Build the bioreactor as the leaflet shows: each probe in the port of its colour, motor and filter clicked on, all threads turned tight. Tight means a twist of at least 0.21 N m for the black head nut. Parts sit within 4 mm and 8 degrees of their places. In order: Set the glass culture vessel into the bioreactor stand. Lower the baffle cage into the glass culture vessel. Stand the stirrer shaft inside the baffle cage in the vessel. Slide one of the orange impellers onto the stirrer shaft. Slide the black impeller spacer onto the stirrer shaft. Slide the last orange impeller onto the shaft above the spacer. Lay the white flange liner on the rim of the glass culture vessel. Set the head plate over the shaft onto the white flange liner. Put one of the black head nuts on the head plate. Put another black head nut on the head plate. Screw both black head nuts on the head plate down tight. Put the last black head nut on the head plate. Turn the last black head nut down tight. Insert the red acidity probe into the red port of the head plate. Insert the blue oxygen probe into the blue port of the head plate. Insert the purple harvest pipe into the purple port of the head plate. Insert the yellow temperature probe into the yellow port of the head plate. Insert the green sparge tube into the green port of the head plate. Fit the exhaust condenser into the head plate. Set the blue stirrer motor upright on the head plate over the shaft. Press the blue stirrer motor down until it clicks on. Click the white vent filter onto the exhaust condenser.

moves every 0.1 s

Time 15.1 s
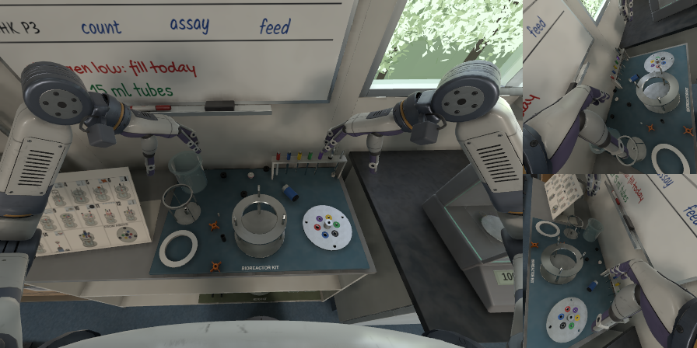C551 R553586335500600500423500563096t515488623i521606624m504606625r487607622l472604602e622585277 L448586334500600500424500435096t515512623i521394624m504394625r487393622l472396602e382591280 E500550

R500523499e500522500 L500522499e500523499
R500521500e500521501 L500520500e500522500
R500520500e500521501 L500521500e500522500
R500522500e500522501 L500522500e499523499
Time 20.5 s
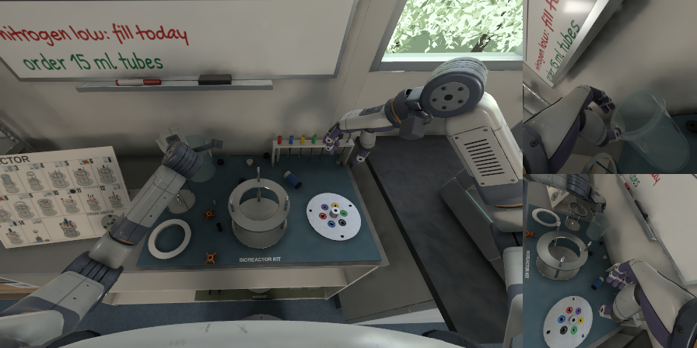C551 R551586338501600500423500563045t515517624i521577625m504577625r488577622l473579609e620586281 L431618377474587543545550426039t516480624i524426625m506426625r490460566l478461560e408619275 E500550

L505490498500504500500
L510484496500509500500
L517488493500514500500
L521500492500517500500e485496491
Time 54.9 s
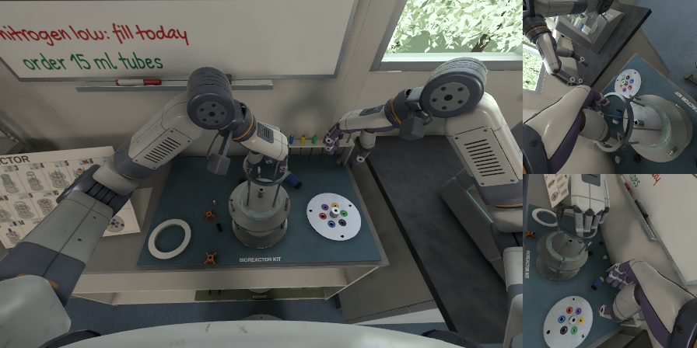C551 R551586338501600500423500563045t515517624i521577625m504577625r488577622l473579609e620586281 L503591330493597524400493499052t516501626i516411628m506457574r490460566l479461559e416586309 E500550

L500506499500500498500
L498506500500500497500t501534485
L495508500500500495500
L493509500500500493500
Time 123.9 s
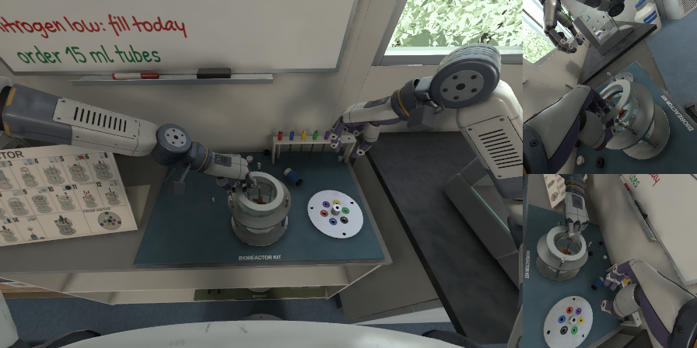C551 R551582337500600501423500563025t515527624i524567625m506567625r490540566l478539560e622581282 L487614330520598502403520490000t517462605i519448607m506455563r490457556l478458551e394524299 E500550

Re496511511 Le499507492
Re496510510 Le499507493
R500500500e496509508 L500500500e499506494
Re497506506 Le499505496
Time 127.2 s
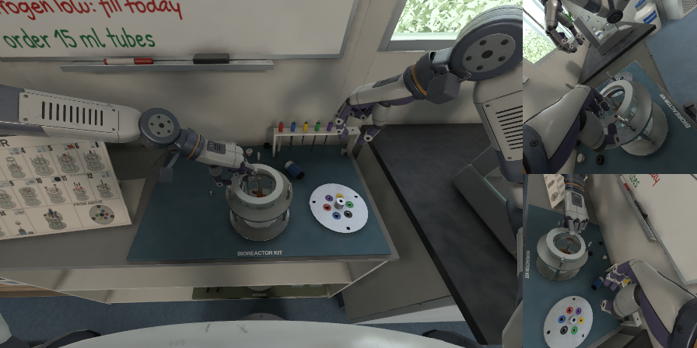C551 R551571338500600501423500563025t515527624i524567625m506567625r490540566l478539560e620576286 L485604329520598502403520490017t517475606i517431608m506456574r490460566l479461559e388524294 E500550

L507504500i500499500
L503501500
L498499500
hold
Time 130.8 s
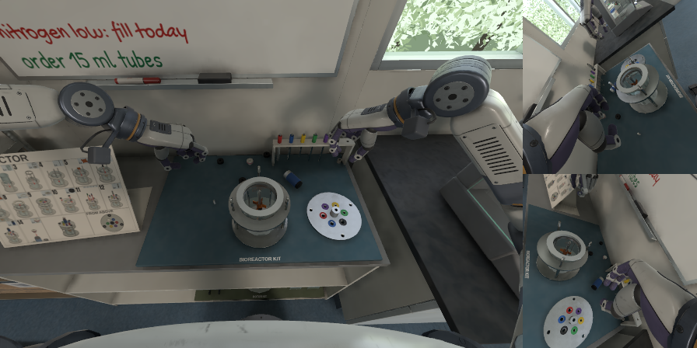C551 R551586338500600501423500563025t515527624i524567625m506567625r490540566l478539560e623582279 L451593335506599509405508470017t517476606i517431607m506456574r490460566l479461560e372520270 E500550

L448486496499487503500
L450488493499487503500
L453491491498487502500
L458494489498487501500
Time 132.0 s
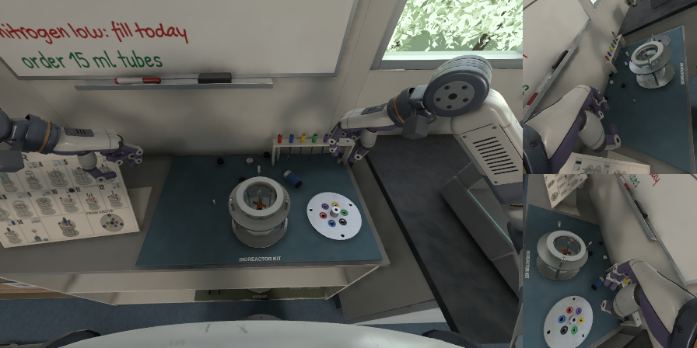C550 R551585338500600501423500563025t515527624i524567625m506567625r490540566l478539560e623582280 L419591327506600501425506434017t517476606i517431607m506456574r490460566l479461560e359561242 E500550

L517504506497498499500e510539525
L521502508e512536528
L524499509499500500500e514532532
L526496510499501501500e515527534
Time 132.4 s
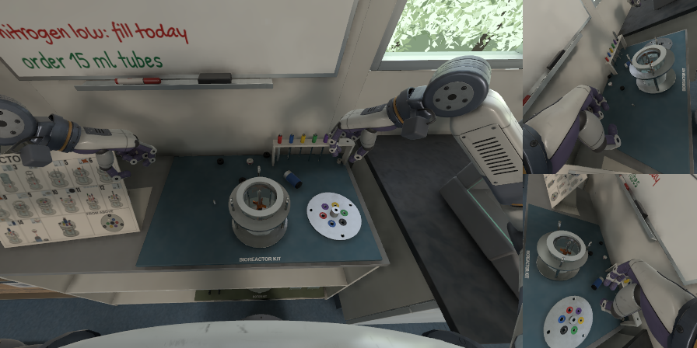C551 R551586338500600501423500563025t515527624i524567625m506567625r490540566l478539560e623582280 L427592330508600498426504433017t517476606i517431607m506456574r490460566l479461560e363575252 E500550

L526494510e516520535
L526493510500501502500e516515534
L524492509501501503500e516511532
L523491508501501503500
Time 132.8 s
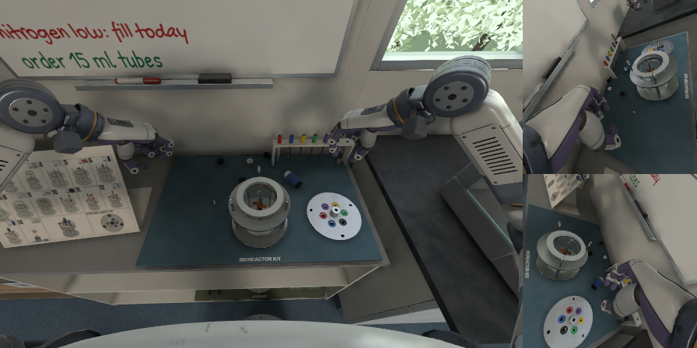C551 R551586338500600501423500563025t515527624i524567625m506567625r490540566l478539560e623582280 L437590334505600497425502434017t517476606i517431607m506456574r490460566l479461560e369582265 E500550

L521491507501501503500
L518492505501501503500
L515492504502501502500
L511493503502501502500
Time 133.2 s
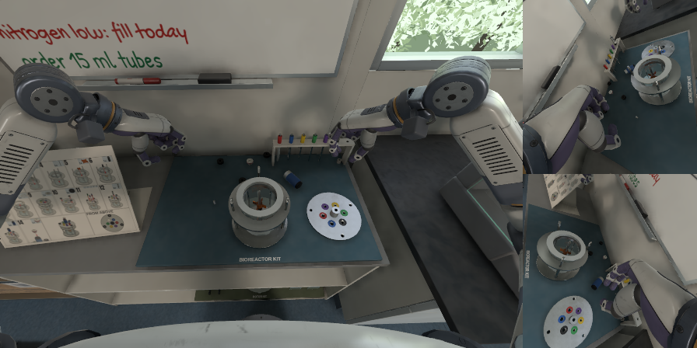C551 R551586338500600501423500563025t515527624i524567625m506567625r490540566l478539560e623582279 L444587336501600499424500435017t517476606i517431607m506456574r490460566l479461560e374583274 E500550

L508495502
L505497502
L502499501
hold
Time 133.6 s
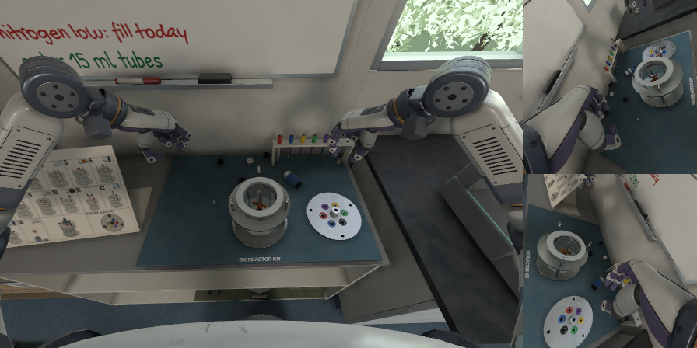C551 R551586338500600501423500563025t515527624i524567625m506567625r490540566l478539560e623582279 L446585337500600500424500435017t517476606i517431607m506456574r490460566l479461560e376583278 E500550

hold
hold
R501500500500506500500t500493500i500507500m500507500
R503501500500512500500t500489500i500511500m500511500
R504508499500518500500
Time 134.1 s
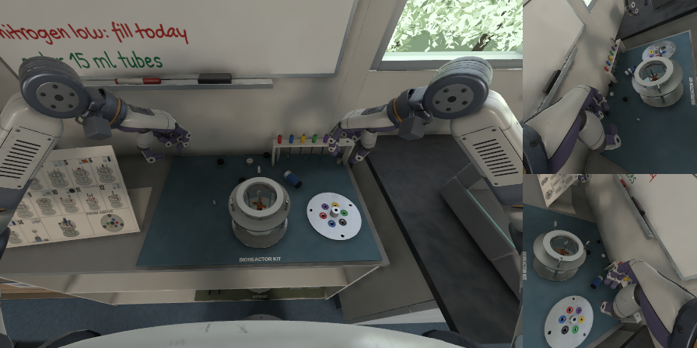C551 R551586338500600501427500569036t515522624i524573625m506573625r490540566l478539560e623582279 L446585337500600500424500435017t517476606i517431607m506456574r490460566l479461560e376583277 E500550

R504516499500520500500
R504521499500521500500m500501500
R505522500500521500500
R505522500500522500500
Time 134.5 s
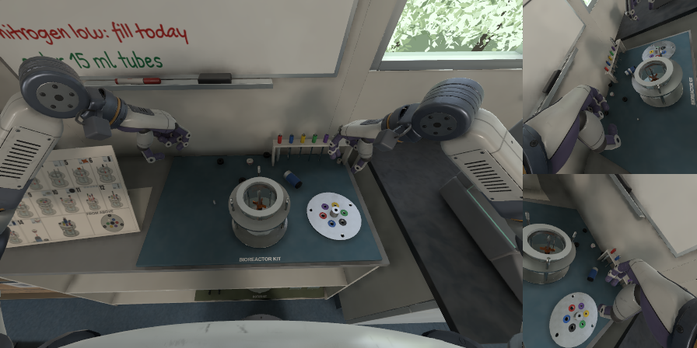C551 R553593337500600500449500586046t515516624i524578625m506577625r490540566l478539560e625584275 L446585337500600500424500435017t517476606i517431607m506456574r490460566l479461560e376583277 E500550

R505522500500522500500
R505522499500521499500
R505522500500521499500
R504522500500521500500
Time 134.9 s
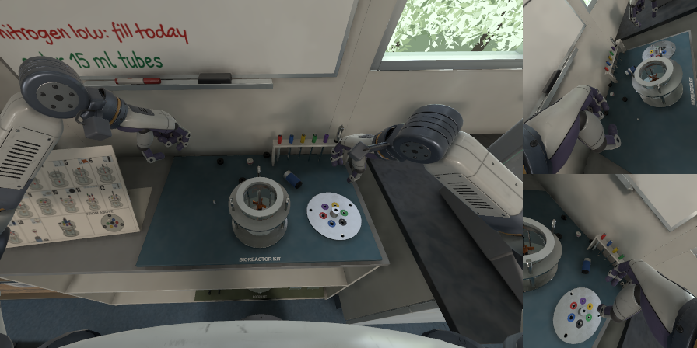C551 R555601337501600500475500597046t515516624i524578625m506577625r490540566l478539560e625587272 L446585337500600500424500435017t517476606i517431607m506456574r490460566l479461560e376583277 E500550

R504522500500521500500
R505521499500521500500
R505522499500522499500
R505522500500522500500
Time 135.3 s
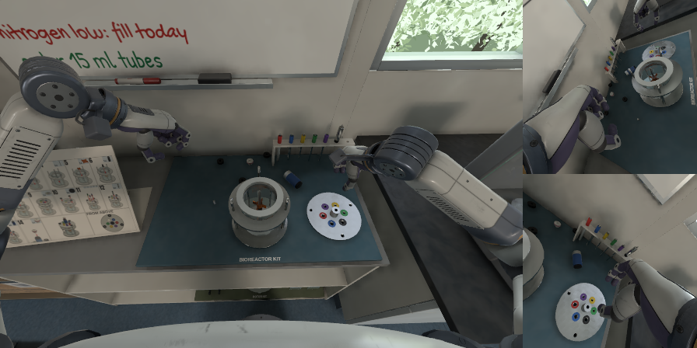C551 R557609337500600500503500600046t515516624i524578625m506577625r490540566l478539560e622592272 L446585337500600500424500435017t517476606i517431607m506456574r490460566l479461560e376583277 E500550

R504522500500521500500
R505522500500521500500
R505523499500522499500
R505522499500522499500
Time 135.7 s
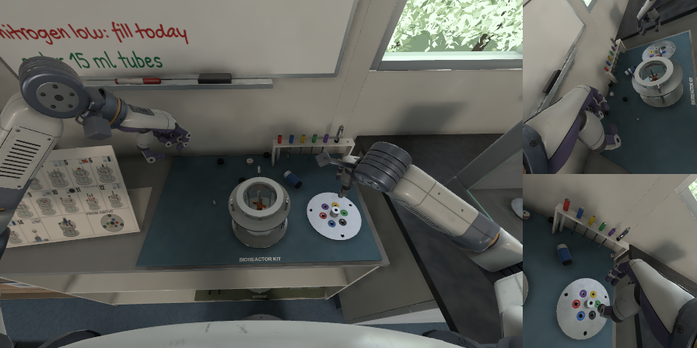C551 R559618337500600500532500595046t515516624i524578625m506577625r490540566l478539560e618598272 L446585337500600500424500435017t517476606i517431607m506456574r490460566l479461560e376583277 E500550

R504522499500522499500
R505522500500521500500
R504522500500521500500
R505522500500521500500
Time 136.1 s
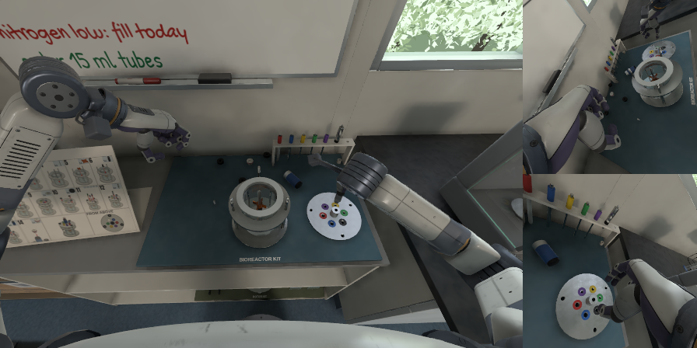C551 R561627337500600500557500582046t515516624i524578625m506577625r490540566l478539560e612605273 L446585337500600500424500435017t517476606i517431607m506456574r490460566l479461560e376583277 E500550

R504521499500521500500e488510504
R504522499500521500500e500491513
R504522500500521500500e509473523
R506521501500522499500e511465527
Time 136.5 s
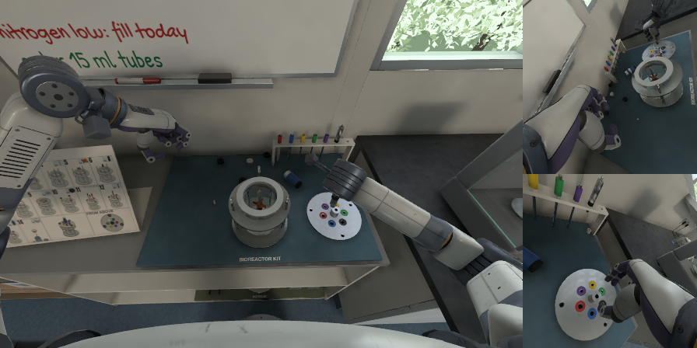C550 R562634336500600500576500565046t515516624i524578625m506577625r490540566l478539560e611603277 L446585337500600500424500435017t517476606i517431607m506456574r490460566l479461560e376583278 E500550

R506522500500521500500e505472523
R505523499500519500500e499487514
R504523499500514500500e495501505
R502515499500508500500
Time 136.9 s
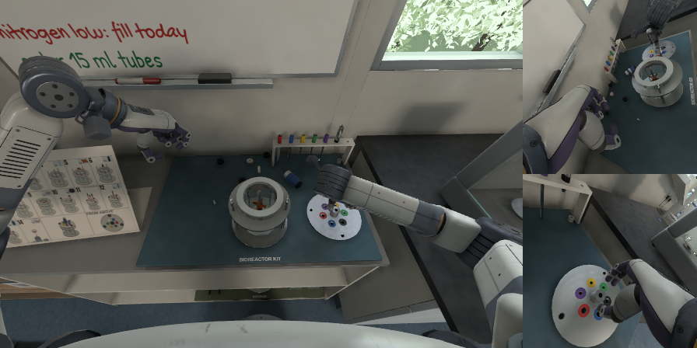C551 R564644336501600500591499542046t515516624i524578625m506577625r490540566l478539560e612596283 L446585337500600500424500435017t517476606i517431607m506456574r490460566l479461560e376583277 E500550

hold
hold
hold
hold
R499509501
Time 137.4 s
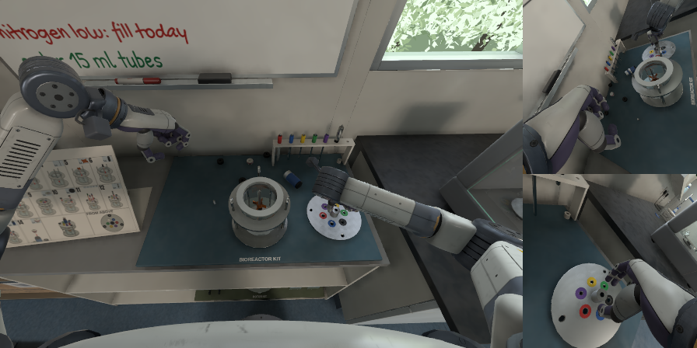C551 R564645336501600500592499539046t515516624i524578625m506577625r490540566l478539560e611597283 L446585337500600500424500435017t517476606i517431607m506456574r490460566l479461560e376583277 E500550

R498517501
R499523500
R499521500
R500514499
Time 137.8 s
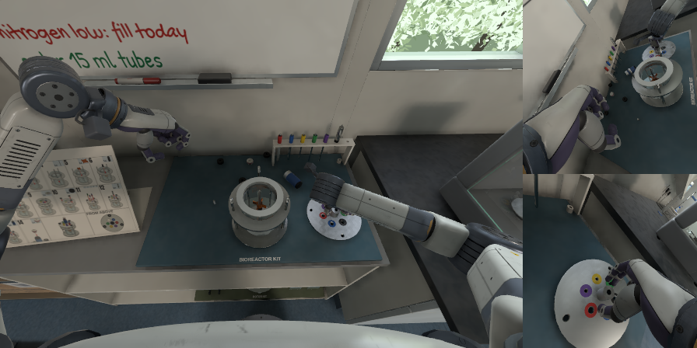C551 R564652336501600500592500539046t515516624i524578625m506577625r490540566l478539560e610600282 L446585337500600500424500435017t517476606i517431607m506456574r490460566l479461560e376583277 E500550

R500506500500500501500
hold
Rt500505500i500496500m500495500
hold
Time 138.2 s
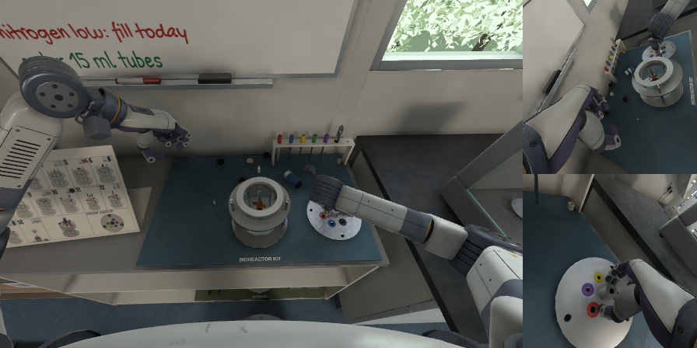C551 R564654337500600500592500539045t515517624i524577625m506576625r490540566l478539560e610600281 L446585337500600500424500435017t517476606i517431607m506456574r490460566l479461560e376583277 E500550

Rt500505500i500496500m500495500
Rt500504500i500496500m500495500
Rt500504500i500496500m500495500
Ri500496500m500495500
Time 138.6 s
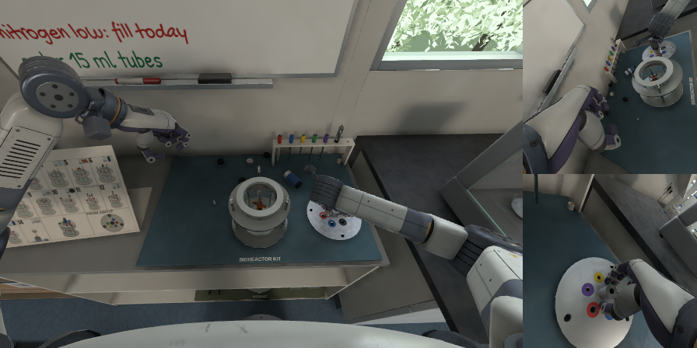C551 R564654336500600500592500539033t515523624i524571625m506569625r490540566l478539560e610600281 L446585337500600500424500435017t517476606i517431607m506456574r490460566l479461560e376583277 E500550

Rt500504500i500496500m500495500
Rt500504500i500496500m500495500
Rt500504500i500496500m500499500
Rt500504500i500496500
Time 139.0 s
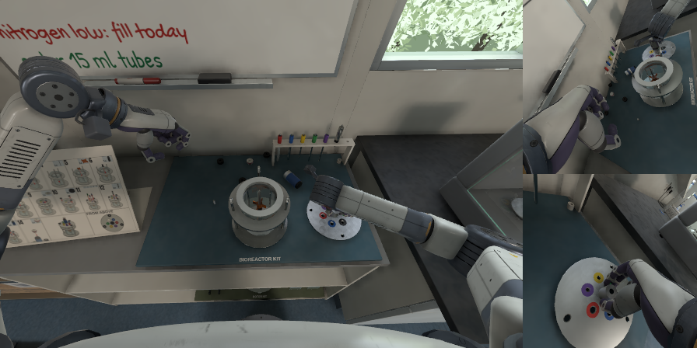C551 R564654336500600500592500539024t515527624i524566625m506566626r490540566l478539560e610600281 L446585337500600500424500435017t517476606i517431607m506456574r490460566l479461560e376583277 E500550

Rt500504500i500496500
Rt500499500i500496500
Rt500506498i499498499m500495498
Rt501514496i498495498m500492497r500500497l501500497
hold
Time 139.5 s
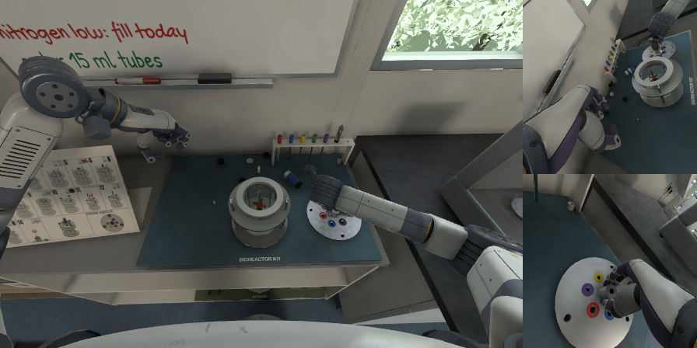C551 R564654336500600500592500539021t515529624i523564625m506565625r490540564l479539558e610600281 L446585337500600500424500435017t517476606i517431607m506456574r490460566l479461560e376583277 E500550

Ri499494499r500500497
Rt501513496r500500497l501501497
Ri499494498m500492497
Rt501514496r500500497
Ri499493498r500500497l500500498
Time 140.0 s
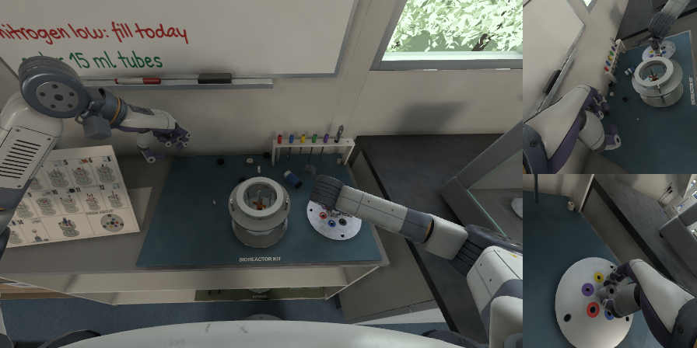C551 R564654336500600500592500539020t515529624i524564625m506565625r490540561l479540555e610600281 L446585337500600500424500435017t517476606i517431607m506456574r490460566l479461560e376583277 E500550

R500497500t501515496l500500498
R500492500r500501497l500500498
R500481500l500501498
R500467500t502517494i499492497m499490496e505484510
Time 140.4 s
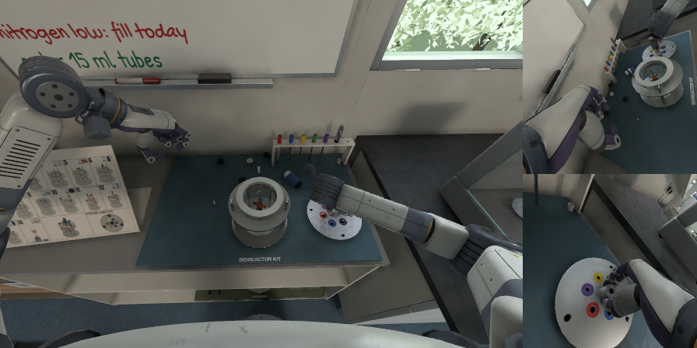C551 R564653336500600500592501539020t515530624i524564625m507565625r490541558l479540552e610600281 L446585337500600500424500435017t517476606i517431607m506456574r490460566l479461560e376583277 E500550

R499456501t502518494i499491497r500501499e511464520
R499449501t502519494i498490497m499489496l500501499e512448527
R500448501m500489496r499501499e511440527
R501450499e509441522
